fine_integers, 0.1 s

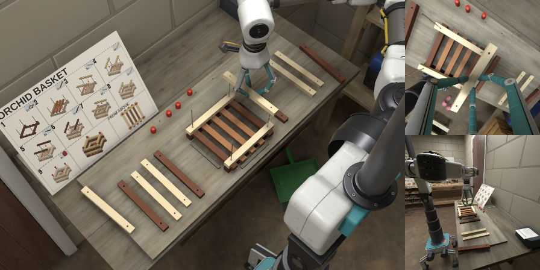R 418 -241 166, -1 -5 -100, 0 -100 5, 26, tips 0 -17 199, 18 10 199, -17 10 200. Base. Camera -75 430 1264, 38 -36 -85, -70 -71 -1
41831,-24127,16559,30965,-58,-118,2573,0,-1727,19864,1779,1009,19926,-1726,1027,19989,0,0,0

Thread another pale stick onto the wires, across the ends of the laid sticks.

41863,-24179,16140,30974,-60,-116,1111,0,-167,19371,1193,-219,19573,-1202,-172,19728,1,2,0
